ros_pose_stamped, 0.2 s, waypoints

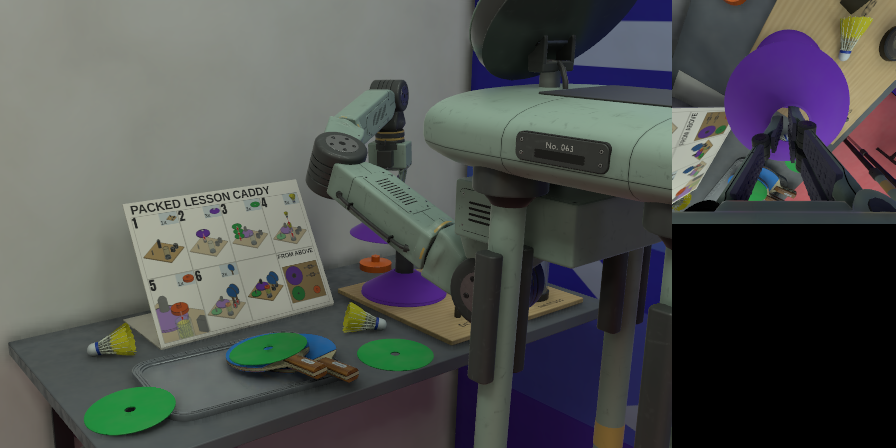R 745 -241 224, -3 -2 -100, -84 -54 4, 10. Base. Camera -532 885 643, 77 -59 -26, -61 -80 0
pose: {position: {x: 0.7455, y: -0.2409, z: 0.2243}, orientation: {x: 0.879, y: -0.477, z: -0.009, w: 0.018}}
gripper: {position: 0.0103}
base: {forward: 0.0000, left: 0.0000, turn_left: 0.000}

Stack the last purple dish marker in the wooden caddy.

pose: {position: {x: 0.7635, y: -0.2814, z: 0.2183}, orientation: {x: 0.866, y: -0.500, z: -0.004, w: 0.020}}
gripper: {position: 0.0107}
base: {forward: -0.0001, left: -0.0001, turn_left: 0.000}
